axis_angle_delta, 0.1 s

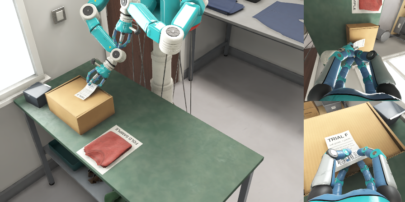R 478 -45 148, 75 -25 -61, -64 -53 -56, 21, tips 0 -18 123, 18 0 123, 0 17 123, -17 0 123. L 375 113 410, 33 -7 -94, 63 76 16, 5, tips 0 9 123, 9 0 124, 0 -9 123, -9 0 123. Base. Camera 1192 1290 1257, -50 -58 -64, -74 67 -3

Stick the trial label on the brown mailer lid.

right position: 0.3 -0.1 0.0; rotation: 0.26 -0.97 0.01 0.2; gripper: 2.1; thumb: 0.0 0.0 0.0; index: -0.1 0.0 0.0; middle: 0.0 -0.1 0.0; ring: 0.0 0.0 0.0
left position: 1.1 0.1 -0.7; rotation: -0.13 -0.44 -0.89 3.2; gripper: 0.4; thumb: 0.0 0.0 0.0; index: 0.0 0.0 0.0; middle: 0.0 0.1 0.0; ring: 0.0 0.0 0.0
base: 0.0 0.0 0.0
